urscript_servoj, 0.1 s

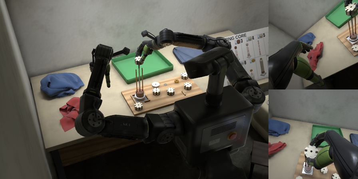R joints 107 8 -74 85 67 -82 99, 520 123 290, 10 49 -87, 98 -17 1, 38, tips 15 20 124, 24 73 125, 5 73 125, -10 43 56, -22 41 51. L joints 4 114 34 110 109 -82 32, 378 355 327, 0 0 -100, -100 0 0, 96, tips 15 12 123, 21 -106 124, 4 -106 125, -13 -107 122, -28 -104 102. Torso joints 296. Base. Camera -787 631 1180, 74 -27 -62, -37 -93 -4
servoj([1.8702, 0.1324, -1.2975, 1.4911, 1.1680, -1.4372, 1.7273]) # right
rq_move(154) # right
set_thumb([0.015, 0.020, 0.124]) # right
set_index([0.024, 0.073, 0.125]) # right
set_middle([0.005, 0.073, 0.125]) # right
set_ring([-0.010, 0.043, 0.056]) # right
set_little([-0.022, 0.041, 0.051]) # right
servoj([0.0715, 1.9928, 0.5940, 1.9117, 1.8960, -1.4356, 0.5553]) # left
rq_move(0) # left
set_thumb([0.015, 0.012, 0.123]) # left
set_index([0.021, -0.106, 0.124]) # left
set_middle([0.004, -0.106, 0.125]) # left
set_ring([-0.013, -0.107, 0.122]) # left
set_little([-0.028, -0.104, 0.102]) # left
set_torso([0.296])
set_base([0.000, 0.000, 0.0000])

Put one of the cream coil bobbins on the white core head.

servoj([1.8570, 0.1330, -1.3055, 1.5040, 1.1518, -1.4300, 1.7425]) # right
rq_move(194) # right
set_thumb([0.018, 0.053, 0.113]) # right
set_index([0.022, 0.054, 0.120]) # right
set_middle([0.005, 0.055, 0.119]) # right
set_ring([-0.011, 0.043, 0.056]) # right
set_little([-0.021, 0.041, 0.051]) # right
set_base([0.000, 0.000, 0.0001])
